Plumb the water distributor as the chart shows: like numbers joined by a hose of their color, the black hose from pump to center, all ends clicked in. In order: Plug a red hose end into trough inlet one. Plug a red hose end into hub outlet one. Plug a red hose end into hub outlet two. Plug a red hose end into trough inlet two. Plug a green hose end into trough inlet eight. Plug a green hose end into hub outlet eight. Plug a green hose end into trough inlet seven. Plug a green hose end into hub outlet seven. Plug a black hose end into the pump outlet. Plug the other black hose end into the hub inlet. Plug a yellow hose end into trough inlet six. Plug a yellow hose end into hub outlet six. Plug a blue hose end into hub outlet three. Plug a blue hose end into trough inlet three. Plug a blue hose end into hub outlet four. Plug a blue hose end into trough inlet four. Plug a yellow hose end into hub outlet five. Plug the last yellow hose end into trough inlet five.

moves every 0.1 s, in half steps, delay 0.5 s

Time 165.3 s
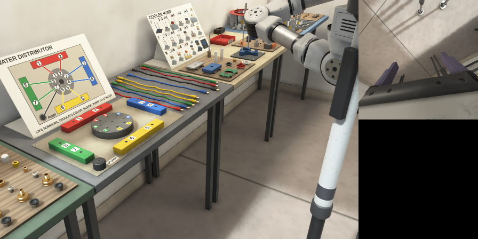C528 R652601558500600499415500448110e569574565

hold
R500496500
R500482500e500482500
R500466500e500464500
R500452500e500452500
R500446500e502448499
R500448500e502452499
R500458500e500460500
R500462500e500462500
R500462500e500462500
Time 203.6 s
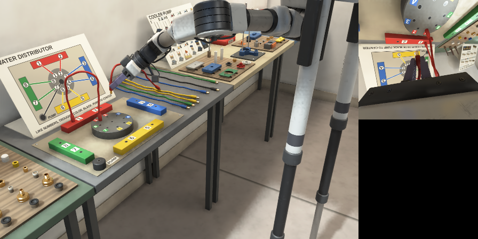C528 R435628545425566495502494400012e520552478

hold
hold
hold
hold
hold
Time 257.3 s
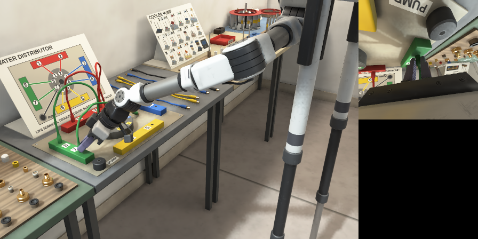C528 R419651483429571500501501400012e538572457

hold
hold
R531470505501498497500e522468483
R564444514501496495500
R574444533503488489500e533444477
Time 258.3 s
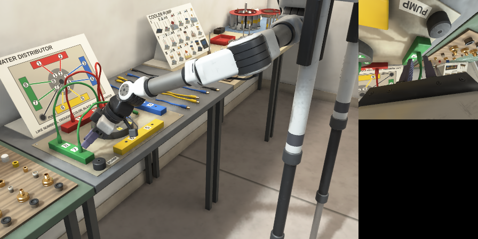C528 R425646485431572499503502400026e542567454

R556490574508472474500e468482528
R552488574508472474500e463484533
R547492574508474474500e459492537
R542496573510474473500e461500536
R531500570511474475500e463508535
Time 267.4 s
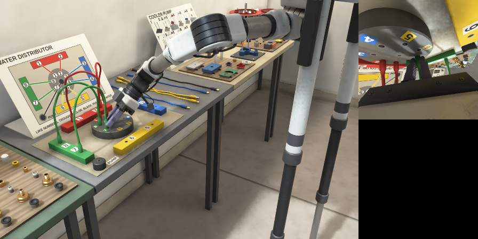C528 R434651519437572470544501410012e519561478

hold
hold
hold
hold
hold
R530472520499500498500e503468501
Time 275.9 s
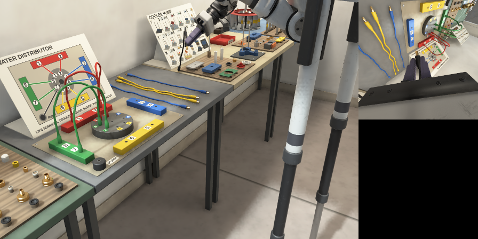C528 R505601589431565468481440422012e513526533

R445512400513494506500e549536373
R445512400514494508500e559548374
R445512400514494508500e569546382
R445510400514494508500e578530398
R443510401514494508500e580518415
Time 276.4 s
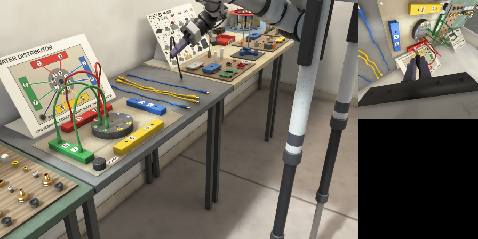C528 R490604563428563472489449415012e516531499

R443510401514494508500e580518426
R445512400513494506500e578520435
R445512400513496506500e576522443
R444516403515496505500e569524451
R444520403515496505500e556522465
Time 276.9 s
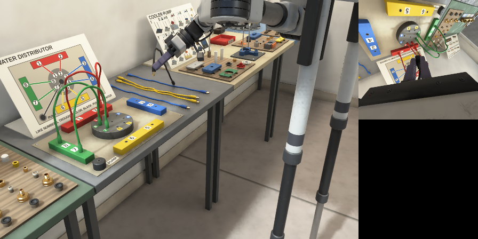C528 R475607537425562475497460408012e532541468

R445530405515496503500e542494481
R446536406516496500500e522464499
R448544412519498496500e511470503
R450552416521498493500e503496501
R450564420522498490500e495526496
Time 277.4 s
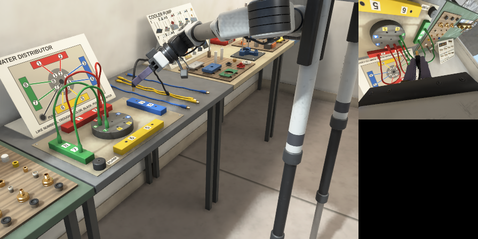C528 R460610511423560479504472404012e551547451

R451570427521500488500e486538496
R457574437519502489500e474536503
R466574448516500491500e468530509
R480574470508500493500
R491568489502500496500
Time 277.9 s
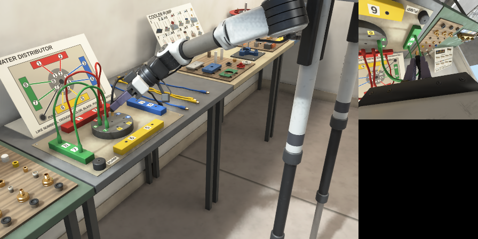C528 R446620487424563486507487401012e557544449

R499544498502500499500
R501516502
hold
hold
hold
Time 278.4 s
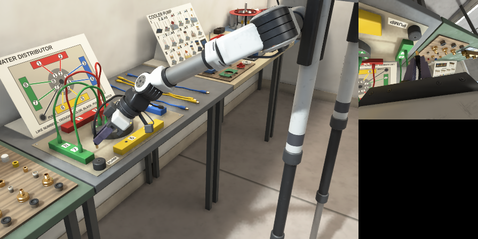C528 R436639471429571496507501400012e552553450

R500500500
hold
hold
R500508500
R502514499497500499500
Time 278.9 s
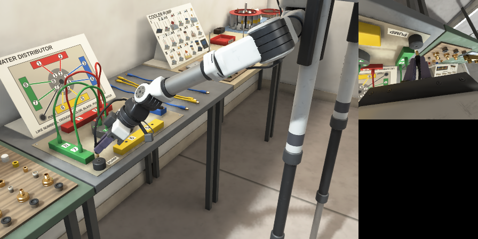C528 R436645471430571497507502400012e551558449

R502518499
R502516499
R500512500
hold
R497502499
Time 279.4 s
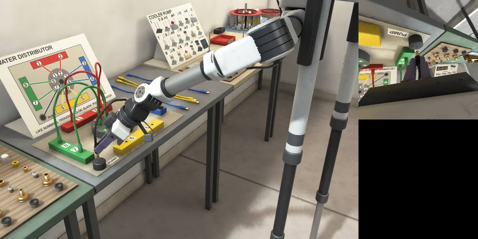C528 R436645471430571497507502400012e551559449

R496502500
R497508499
R498512501
R500512500
hold
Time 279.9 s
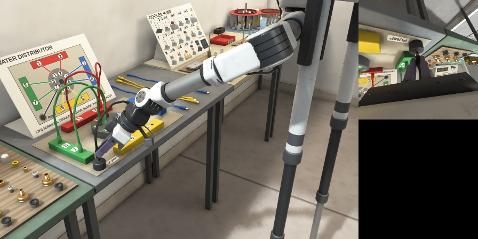C528 R436649471430571496507501400012e551562449

hold
R497508499
R499514498
R499518498
R497522499
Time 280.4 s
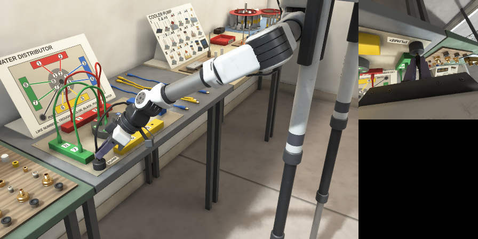C528 R436650471430571496507500400012e551563449

R497524499
hold
R498512501
R497508499e493494504
R497504499e493490504
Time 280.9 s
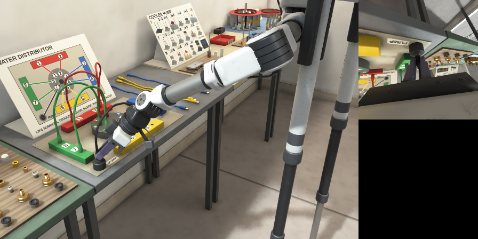C528 R436651471429571496506501400012e551565449

R497500499e495492503
Re497496502
hold
hold
hold
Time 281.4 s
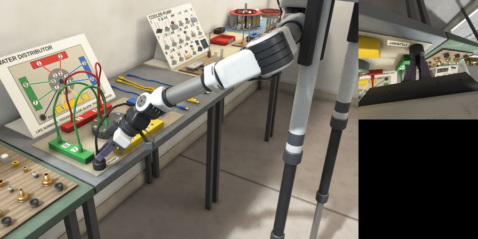C528 R436652471429571496507501400012e551565449

R500500500500500500514
hold
hold
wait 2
R500500500
hold
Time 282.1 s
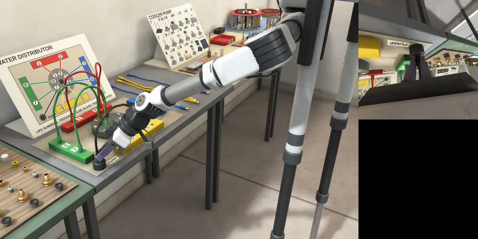C528 R436652471430571496507501400012e550564449

hold
hold
hold
hold
hold
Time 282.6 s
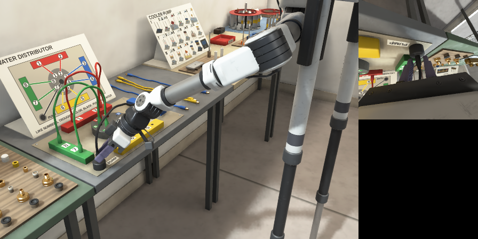C528 R436652471430571496507501400026e550564449

R531470505500498500500
R563444517501496497500e547440482
R576444540504490491500e533426493
R573466567506482483500e506438506
R568480583508476477500e486452515
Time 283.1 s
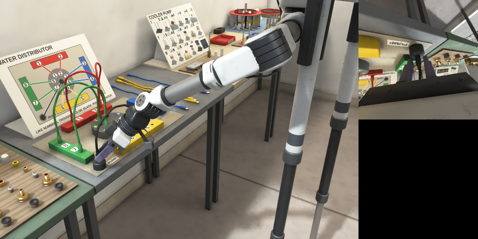C528 R436652471430571496507501400026e550564449

R568486586508476474500
R567486588508476474500
R568488590508476474500e461472529
R566488591508474474500e458472531
R566486591510474473500e455478535
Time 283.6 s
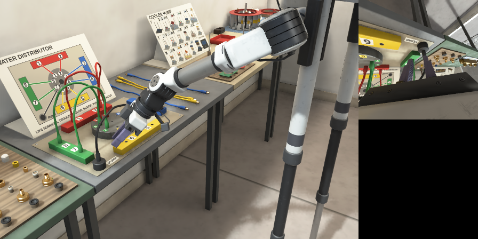C528 R450642479435576493514502401026e557552448

R561488590512476472500
R551492586512476472500
R541496580515476473500
R532498576516476475500e459512528
R522500570518478476500e462516526
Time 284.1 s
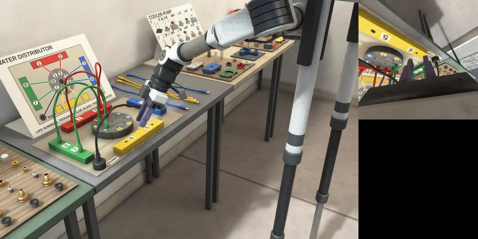C528 R467638502456589487536504407026e549544453

R513502566518478476500
R505504562521478476500
R502506559521480476500
R498508557522480478500
R495508556522480478500
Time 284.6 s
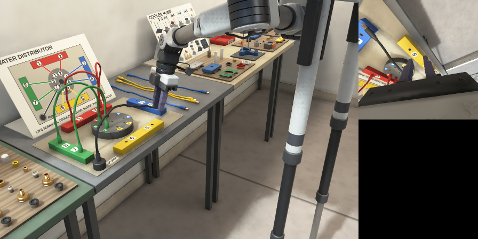C528 R480636524481598491556503417026e538544461

R494508554522480478500
R492506555522480478500e478542517
R492506555522478478500e483538514
R492506551521480481500e486536512
R496504533514488488500e492530507
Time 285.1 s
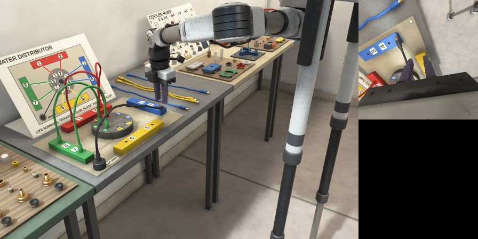C528 R482637540502600508572504430026e530553466

R498500513
hold
hold
hold
R498524501501500502500
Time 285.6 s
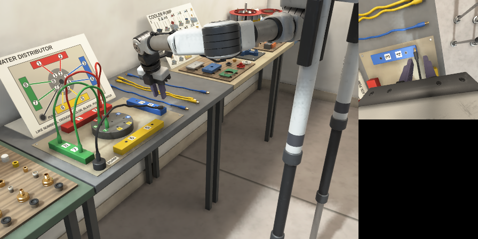C528 R480639554518594529584501445026e525564470

R498548504501498502500
R499554503e498526504
R498544501e498520504
R500534500e498516504
R500528500e498510504
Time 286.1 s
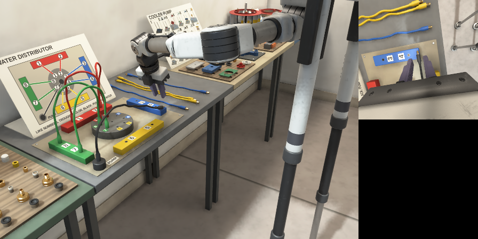C528 R479639556519593531585500447026e524566470

R500518500e498506504
hold
hold
hold
R500498500500500500474
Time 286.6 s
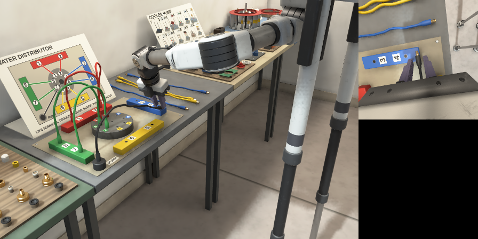C528 R479651556519593532585501448026e524572471

hold
R500500500
hold
hold
hold
hold
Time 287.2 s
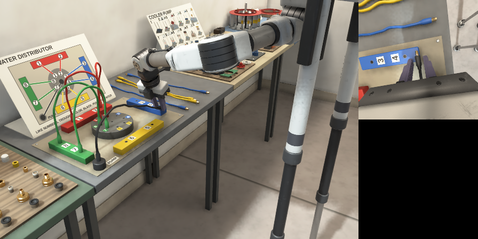C528 R479652556519593532585501448026e523572472

hold
R497470499493506511500
R493442500484512521500
R483442491480516525500
R474462483479516524500
R464480477479516524500e493448516
R459490473480516525500
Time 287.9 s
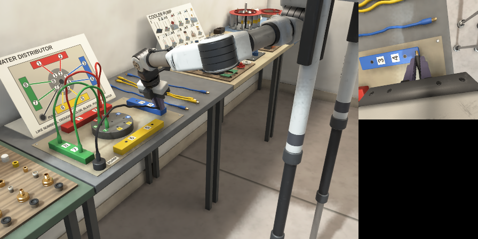C528 R479652556518593532585501448012e523572472

R456494472478516526500
R455496470478516526500
R455496470480516525500
R457494469480516525500
R458494471479516524500e495476515
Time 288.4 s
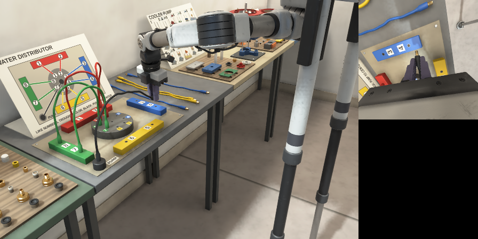C528 R473641552500599512576508435012e522558474

R456494472480516525500e496474514
R454494471480516525500e496478514
R455494470480514525500e497484511
R456494472480514525500e495488512
R455494473478516526500
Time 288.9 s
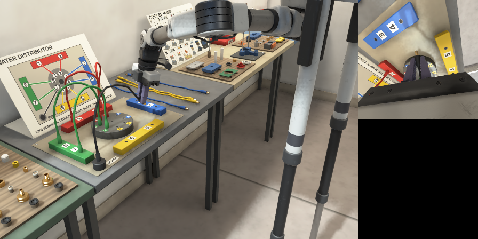C528 R462640544478597495563511423012e521551477

R453498474478516526500
R453506474480516525500
R449516476480516525500e488518511
R451522482481514523500e484524516
R469518490489508513500e487518514
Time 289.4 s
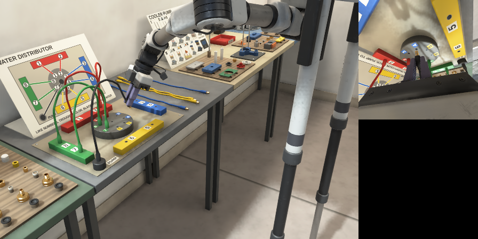C528 R450639537455588483549508413012e520546480

R489508497496504505500e497510502
hold
hold
hold
R502508499
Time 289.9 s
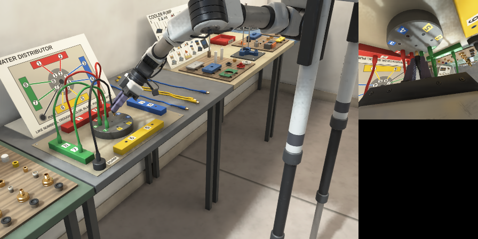C528 R437643531435572475536501407012e517549483

R502516499
R502520499
R501518502
R500512500
hold
R496502498
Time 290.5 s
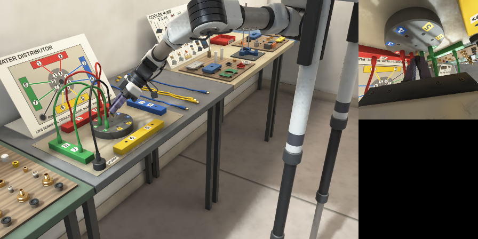C528 R437643531434571476535501406012e517551483

R495504499e497498506
R498508501
R503510501
R504512500
hold
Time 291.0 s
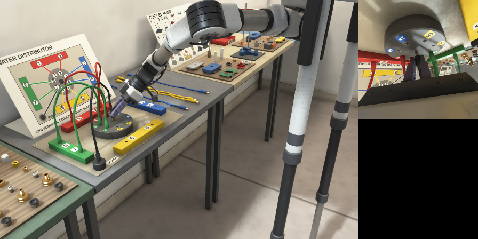C528 R437647531434571476535501407012e516554483

hold
R500516500
R497522499
R497526499
R500532500
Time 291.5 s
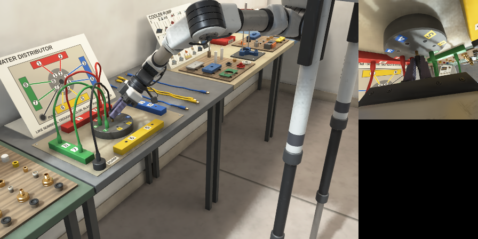C528 R436648530433570475535501406012e516554484

R503532501
R505532501
R505518501
R504508502
R504502502
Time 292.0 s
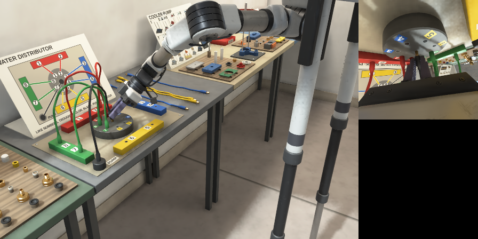C528 R435648530433570475536501407012e515555485

R504498502
hold
hold
hold
hold
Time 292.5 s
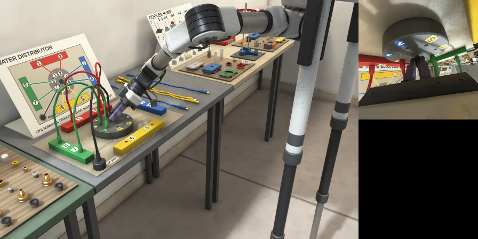C528 R435650530433570475536501407012e515557484

R501502502502500492500
R500504500503500485500e499488505
R500508500
R501512502501500495500
R501516502
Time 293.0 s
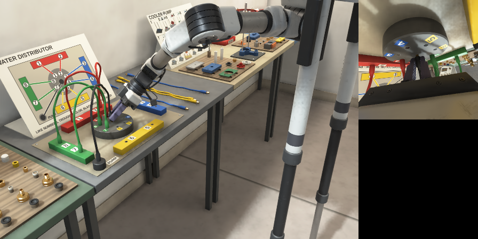C528 R436650530434571475536501407012e515556484

R503520501
R503522501
R503524501
R501518502
R501512502
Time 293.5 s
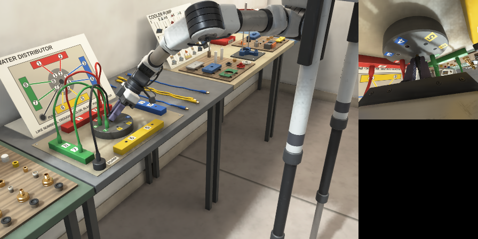C528 R435650530439575476536499407012e515555485

R501508502
R501504502
hold
hold
R505502501496500514500e498506501
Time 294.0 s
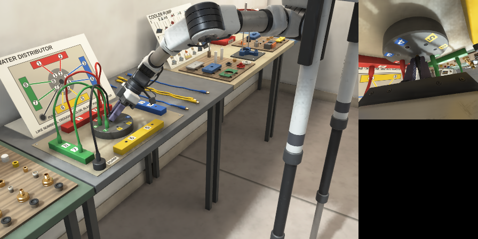C528 R435651530438575476536499407012e515556485

R508502502494500526500
R506506503496500521500
R504510502
R503516501
R503520501e498506504
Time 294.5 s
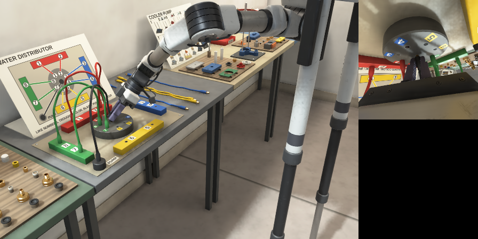C528 R435651530438575476536499407012e515555485

R503522501
hold
R503510501
R503504501
R503500501
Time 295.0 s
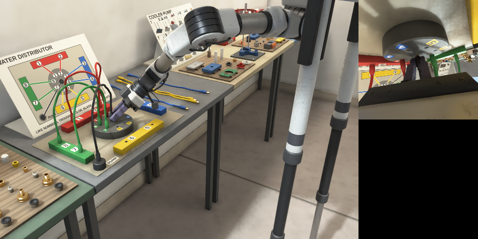C528 R436651530429565473536501407012e515558485

R503496501
hold
hold
R504496502500500500514
hold
hold
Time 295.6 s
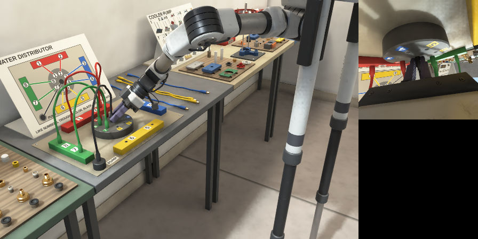C528 R436652530429566474536501407012e515558485

hold
hold
hold
hold
hold
R531472514500502496500e504470500
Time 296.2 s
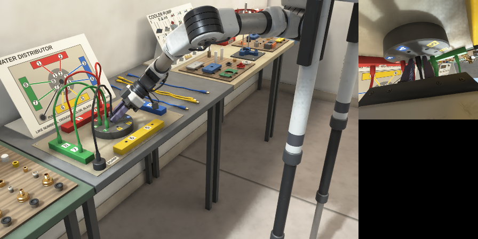C528 R436651531430566474536501407026e515558485

R564448530499504491500e511444496
R574450541499508482500e512440500
R568472546497512471500e507452508
R557486548495514466500e502482503
R550492547495514464500e499496503
R549494546495514464500e495494512
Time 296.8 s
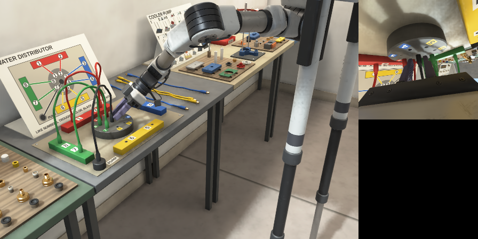C528 R440647533431568474535500406026e515556485

R549492546495514464500e493484520
R549494546495514464500
R549496546496516465500
R547498542496516465500
R545500543496514465500
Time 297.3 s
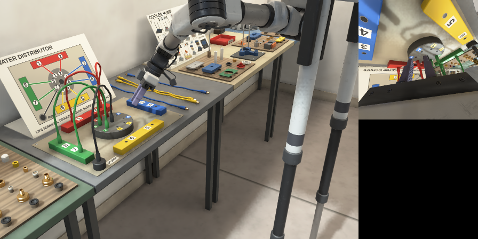C528 R457641545448583479523490403026e517547485

R544502541496514465500e482510533
R545504543496514465500e481512536
R546504540496514465500e481518536
R543506540495514464500e481524536
R541508539495514464500e481528539
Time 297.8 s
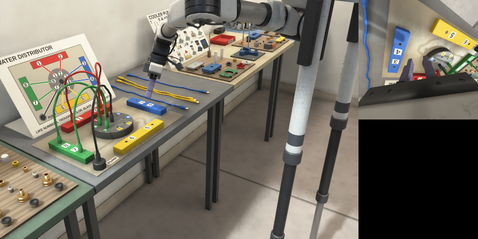C528 R469640556474595482504482402026e514545491

R541510539496514465500e481530543
R541512539496516465500
R540512537496516465500
R540514537496514465500
R539516535496514465500
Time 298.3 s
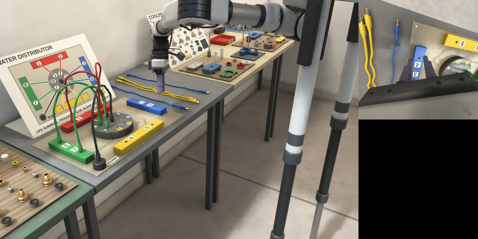C528 R481641567503598480484481403026e509549500

R537514536495514466500e489526562
R537514536495514466500e491528565
R537512536496514465500e493538564
R537514536496514465500e497548559
R537514536496516465500e501544566
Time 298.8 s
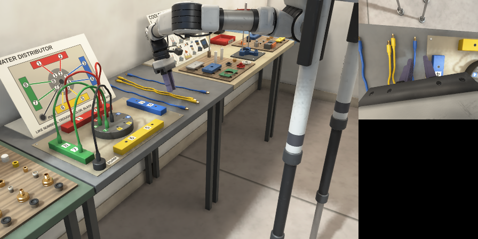C528 R492644577530592475466486407026e505559512

R535512533496514468500
R522506522498508480500
hold
hold
R499498498500500500500
